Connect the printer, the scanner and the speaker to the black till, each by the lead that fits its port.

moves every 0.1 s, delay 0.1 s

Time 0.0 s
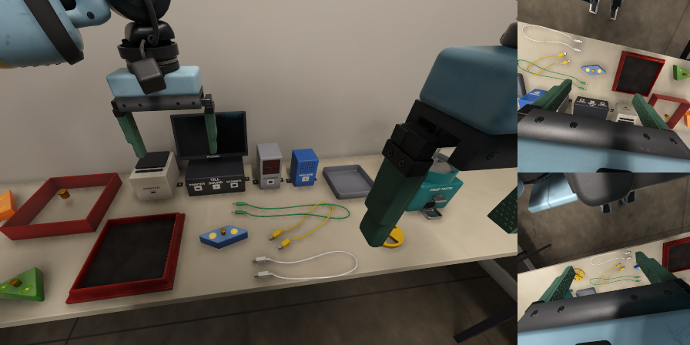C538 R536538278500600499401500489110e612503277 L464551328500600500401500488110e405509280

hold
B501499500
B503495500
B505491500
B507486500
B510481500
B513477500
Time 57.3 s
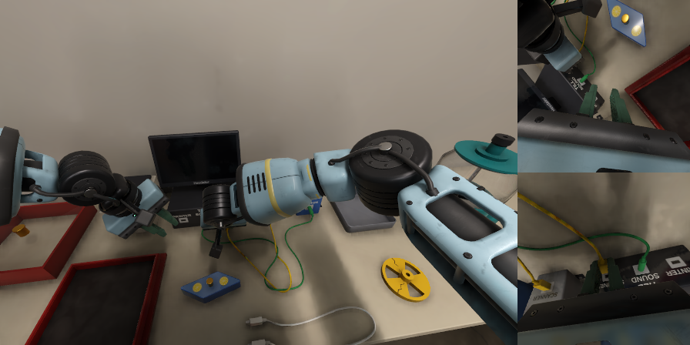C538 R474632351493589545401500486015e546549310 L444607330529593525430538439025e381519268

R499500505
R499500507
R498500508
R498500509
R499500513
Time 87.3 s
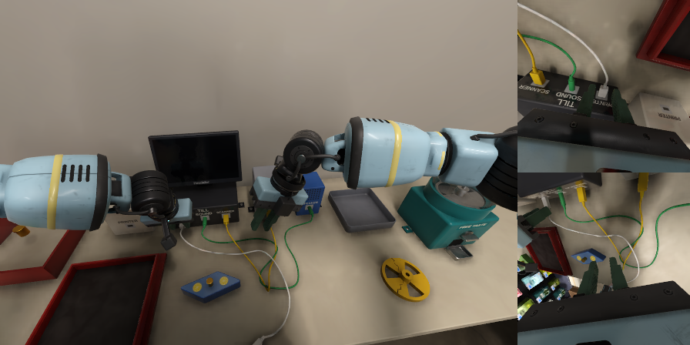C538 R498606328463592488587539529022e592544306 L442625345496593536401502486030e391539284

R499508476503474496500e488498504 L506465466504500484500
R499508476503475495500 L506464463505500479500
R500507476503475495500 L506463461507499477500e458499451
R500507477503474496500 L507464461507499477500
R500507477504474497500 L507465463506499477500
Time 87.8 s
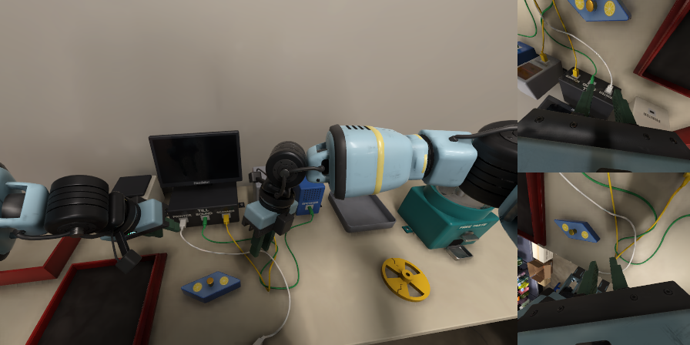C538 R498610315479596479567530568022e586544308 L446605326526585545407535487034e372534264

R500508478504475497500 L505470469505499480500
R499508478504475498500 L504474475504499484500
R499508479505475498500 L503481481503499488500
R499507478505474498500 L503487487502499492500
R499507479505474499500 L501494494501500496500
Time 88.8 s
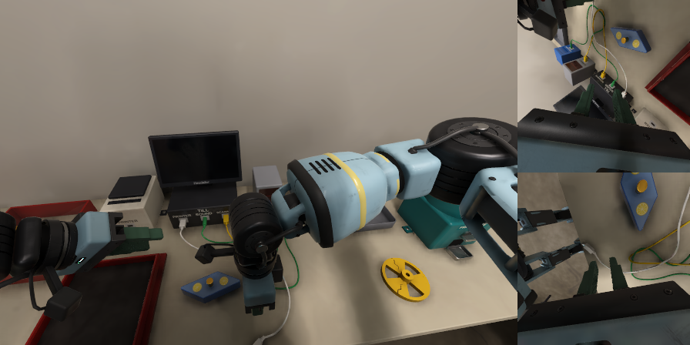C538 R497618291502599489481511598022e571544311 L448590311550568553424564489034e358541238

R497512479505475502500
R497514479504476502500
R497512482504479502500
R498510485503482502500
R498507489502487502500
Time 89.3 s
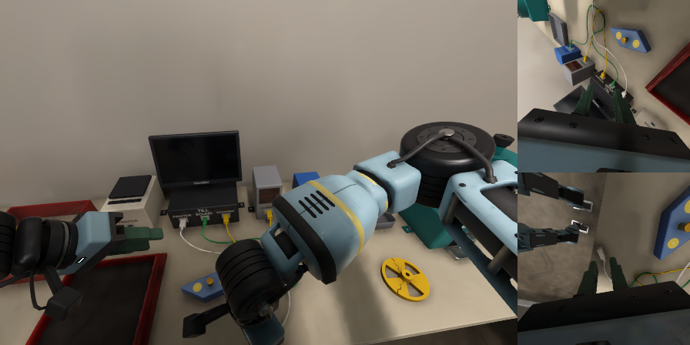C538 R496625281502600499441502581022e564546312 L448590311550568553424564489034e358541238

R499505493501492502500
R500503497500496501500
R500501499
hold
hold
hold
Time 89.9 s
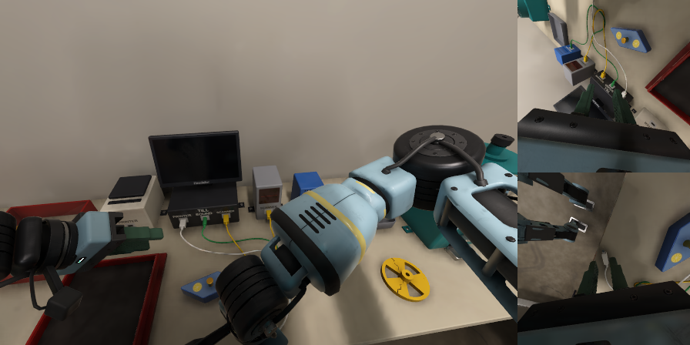C538 R495627278500600500432500573022e562547312 L448590311550568553424564489034e358541238

R497508497
R494517495
R493523494
R493525495500499500500
R496522496e490512499
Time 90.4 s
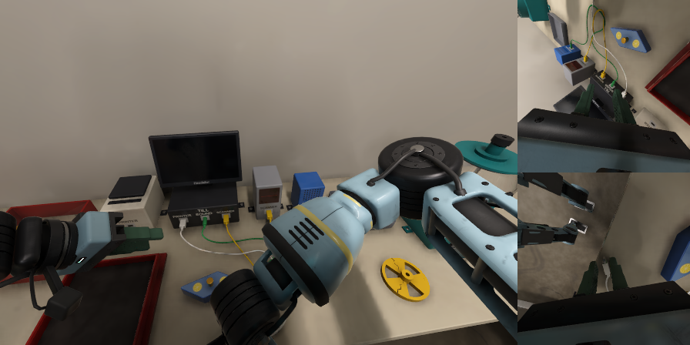C538 R493635276500600500432500573022e558552311 L448590311550568553424564489034e358541238

R498516498
R500508500
R500503500
hold
R500500500500500500478
hold
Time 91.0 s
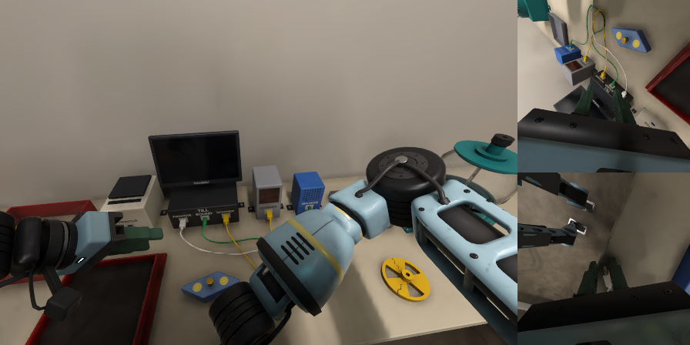C538 R492640275500600500432500573022e556556311 L448590311550568553424564489034e358541238

hold
hold
hold
hold
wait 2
R500489501
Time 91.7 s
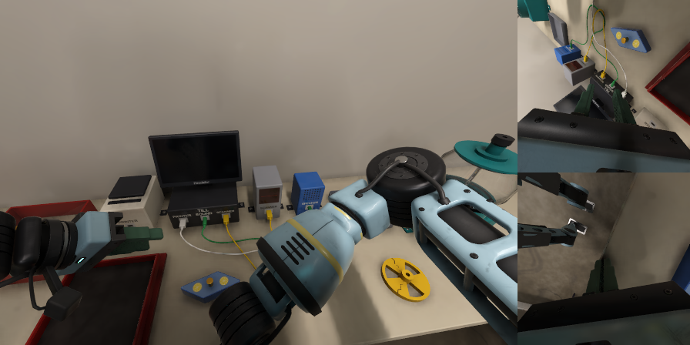C538 R492640275500600500432500573003e556556311 L448590311550568553424564489034e358541238

R500478502500502499500
R500470506498508498500
R500468511496514496500
R499471516493519495500
R498477518491523495500
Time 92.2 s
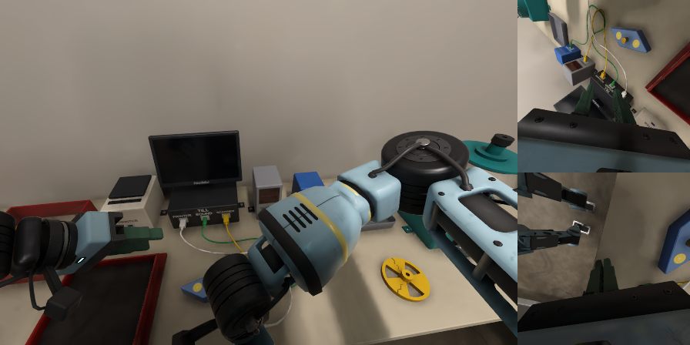C538 R492627279503600496443506582003e558550312 L448590311550568553424564489034e358541238

R497481520491524496500
R497483520491525496500
R497486519491525497500
R496489518490524498500
R496491519490524499500e511502500
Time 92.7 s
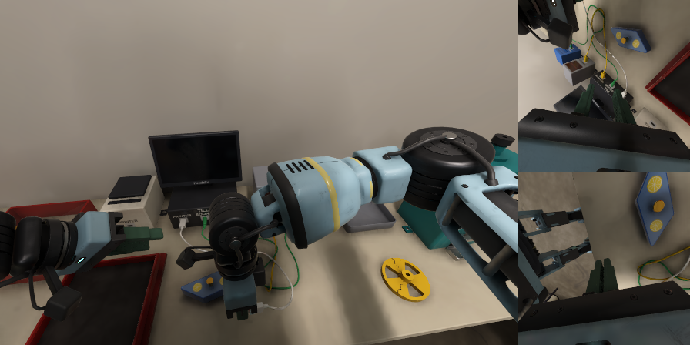C538 R490618288504597478482522596003e564548312 L448590311550568553424564489034e358541238

R495492520490525500500e512502499
R494492520490525501500
R494492520490525502500
R494493520491525503500
R493492521491525504500
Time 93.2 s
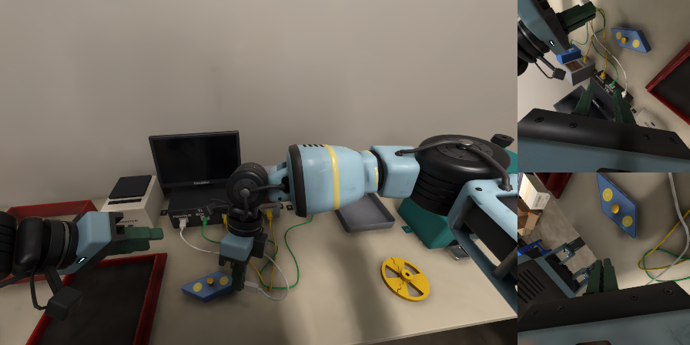C538 R487613300486591460530542586003e570550311 L448591311550568553424564489034e358541238

R493492521491525505500
R493492521492524506500 L502500500
R493492522493524506500 L511502503
R493492523493525507500 L522505506
R493492524494525508500 L536508510e519494545
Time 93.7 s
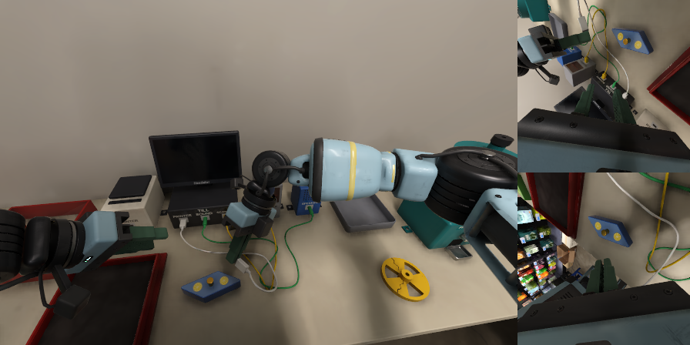C538 R483609312459582460558558557003e579554310 L451591312550568553424564489034e359541241

R493491524494525508500 L546510513
R493491523495524509500e516501495 L547509513
R493491523496524509500 L541507511
R494492521497521508500 L530505507
R495495517498517507500 L520505504
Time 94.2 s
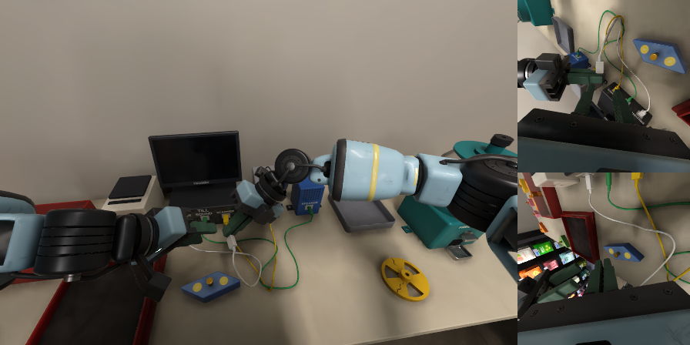C538 R479604323434571475566571525003e588556307 L472595318550568553424564489034e372540266

R496495513499513505500 L510502503
R498497509500509503500
R499498505500504502500
R500499501500501501500
R500500500
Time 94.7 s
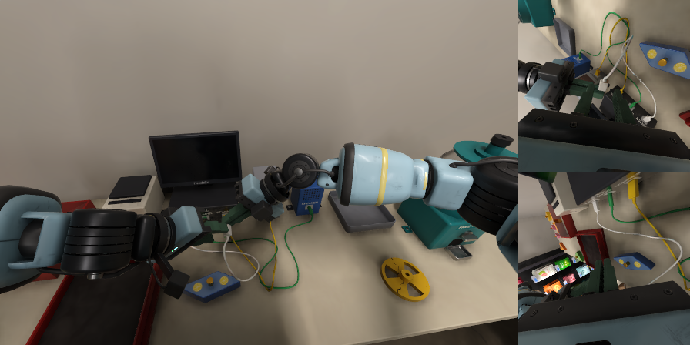C538 R478602330424564489563577509003e592557306 L477597319550568553424564489034e377542272

hold
hold
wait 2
L504504502500499501500
L509508505
L511510507499499501500
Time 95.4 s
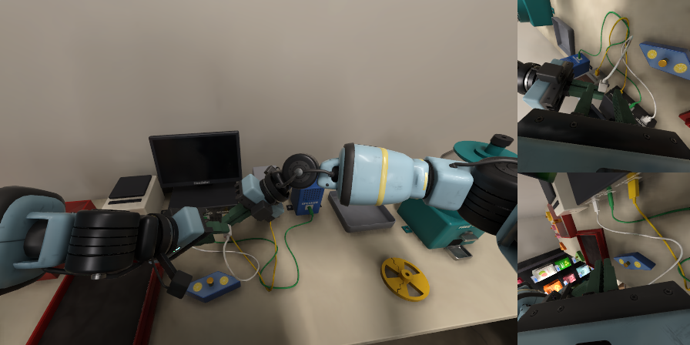C538 R478602330424564489563577509003e592557306 L478598320549569553424564489034e378542273

L510510508
L508509507500499500500
L505508505
L502504503
hold
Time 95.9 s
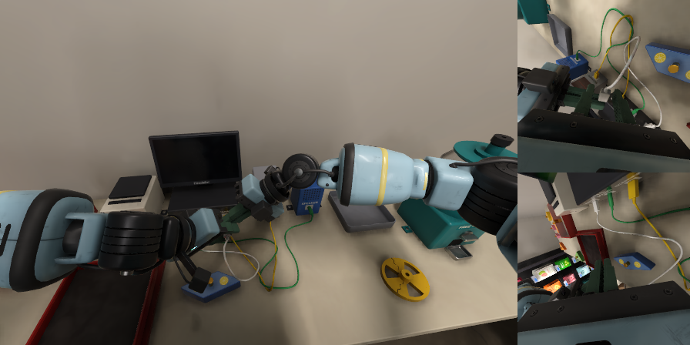C538 R478602330424564489563577509003e592557306 L483603323548569554424563487034e383546278

hold
L500500500500500500466
hold
hold
L501499500
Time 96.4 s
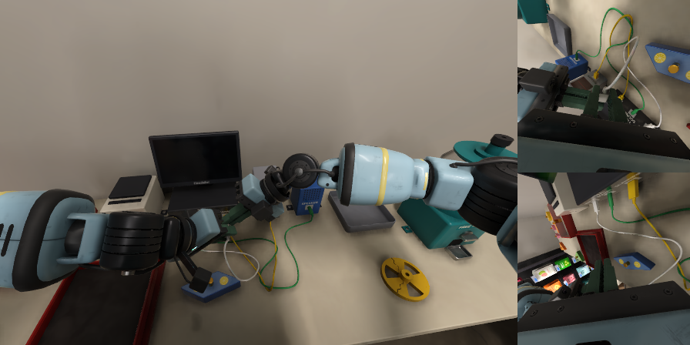C538 R478602330424564489563577509003e592557306 L482603323548569554424563487016e383546278

hold
hold
R499501500500500500519
hold
R500500500
hold
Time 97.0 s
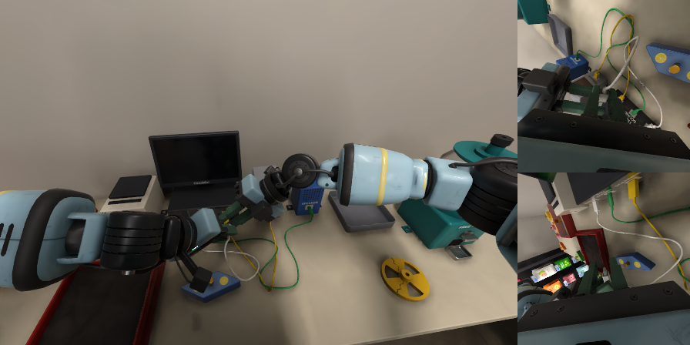C538 R478602330424564489563577509022e592557306 L483603323548569554424563487016e383546278

R504496501
R511491502
R520485504500501497500 L494500502500500502500e499493499
R528482506501501493500 L485501504499500505500e496487496
R529487505502500487500 L471502508498500510500e492482491
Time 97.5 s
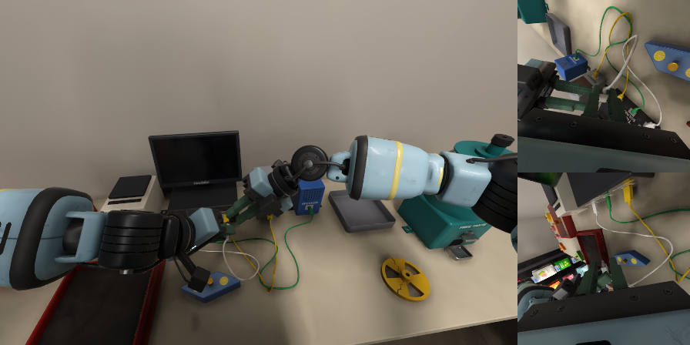C538 R484597331426566490566575509022e595554305 L481602323547570554422562487016e383545277

R524495504502499481500 L457503513498500514500e490477487
R517502503502499479500 L447504516497501518500
R514504502502500481500 L442505516497501519500
R512502502503500485500 L442506516497501520500
R509501501502500489500 L443512515497500520500e496489492
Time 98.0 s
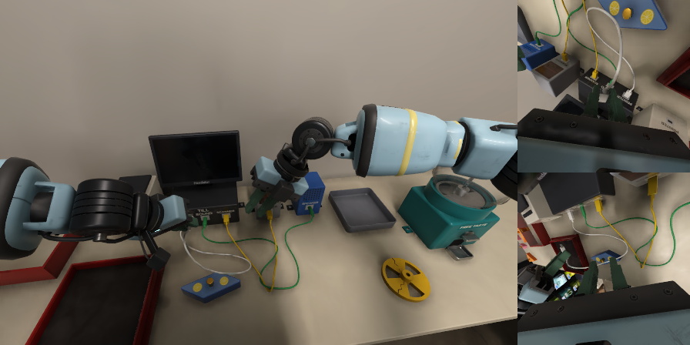C538 R495595333448585492584552512022e594540305 L459604330528582550409540486016e378534271

R506501501501500494500 L446520514498500519500e498495496
R502500501500500497500 L450528512498500517500e498505499
L459532509498500514500e496519501
R499500500 L469532506499500510500e497522502
L479528503499500507500
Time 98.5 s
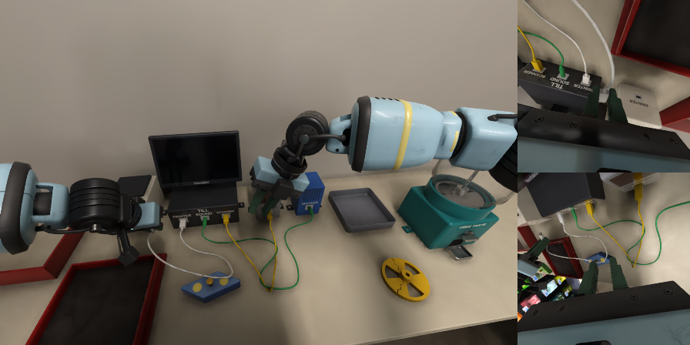C538 R497596333458591494590542513022e592537305 L429618337499589545401506486016e375535268

L487519502500500505500
L494513501
L498506501500500501500
hold
hold
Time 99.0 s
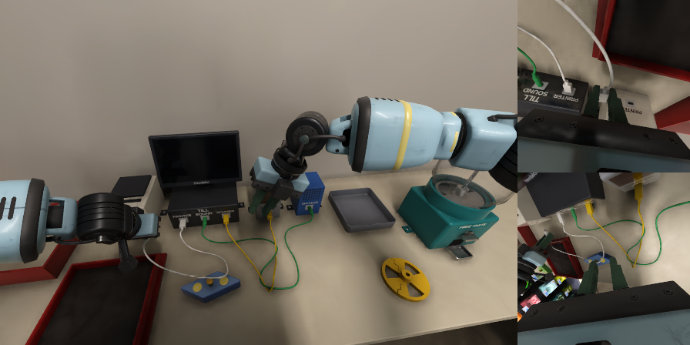C538 R497596333458591494590542513022e592537306 L424626338493589545401500486016e375540270

hold
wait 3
L490503500e493507493
L480507501e488513487
L473510502e487512485
L471511503
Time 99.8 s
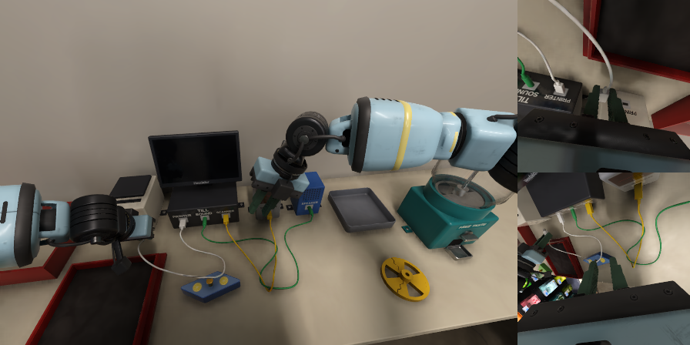C538 R497596333458591494590542513022e592537306 L419628338493589545401500486016e373543267

L470512503
L471510504
L479507507
L487505509
L495502507
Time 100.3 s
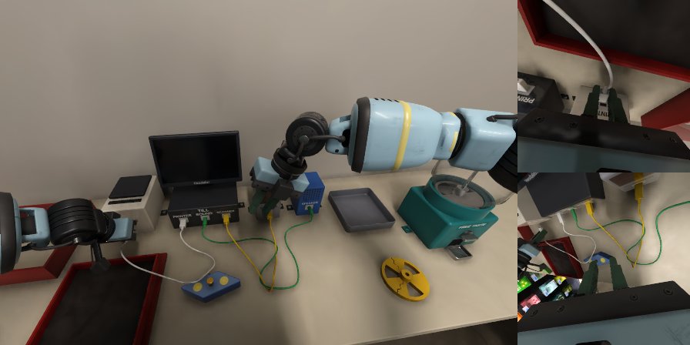C538 R497596333458591494590542513022e592537306 L405633341494589545401500486016e368546262

hold
L500500500
hold
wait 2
L499500502
L499500505
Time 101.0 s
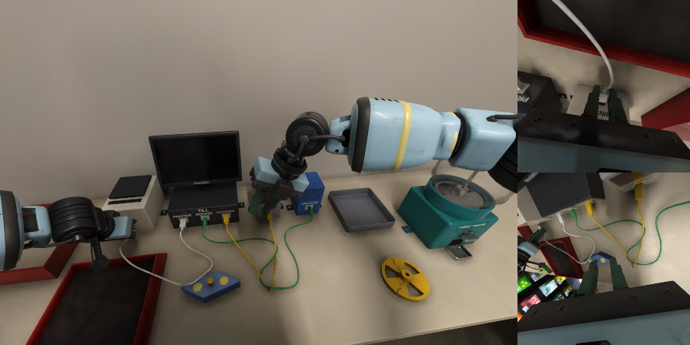C538 R497596333458591494590542513022e592537306 L404633342493589545401500486016e369547262

L499500506
L498500506
L498499508
L498499512500500500500
L497499516
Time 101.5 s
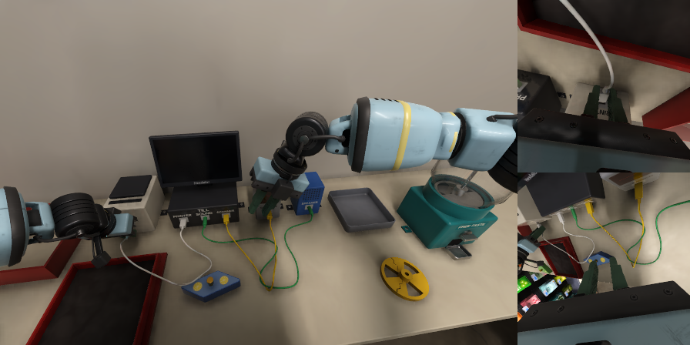C538 R497596333458591494590542513022e591537306 L403633344494590544401500486016e369547264

L497500519
L497500520
hold
hold
hold
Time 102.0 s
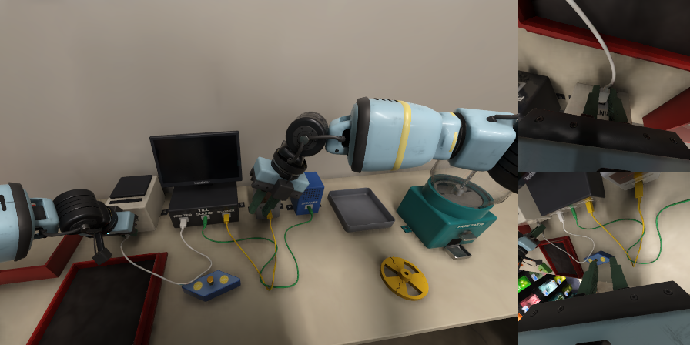C538 R497596334458591494590542513022e591537307 L403634345494591541401500486016e371547266

hold
L498497513
L499497508
L500497504
L500497500
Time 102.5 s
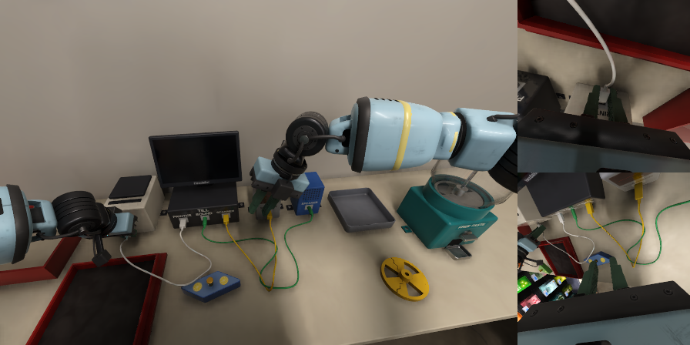C538 R497596333458591494590542513022e592537306 L403634344494590542401500486016e370547264

L500497500
hold
hold
R500500500
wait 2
L500500499
hold
